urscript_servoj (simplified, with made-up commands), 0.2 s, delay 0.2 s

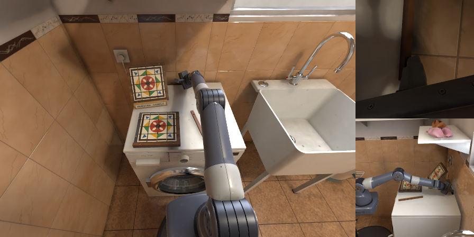R joints 4 78 24 47 34 -153, 897 41 26, 74 37 -56, 47 30 83, 0. Torso joints 448. Base. Camera 19 145 621, 66 -7 -75, -11 -99 0
servoj([0.0625, 1.3692, 0.4237, 0.8195, 0.6016, -2.6668])
rq_move(255)
set_torso([0.448])
set_base([0.000, 0.000, 0.0000])

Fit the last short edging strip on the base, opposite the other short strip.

servoj([0.1174, 1.3388, 0.4812, 0.7753, 0.5938, -2.6184])
set_base([0.000, 0.000, -0.0005])
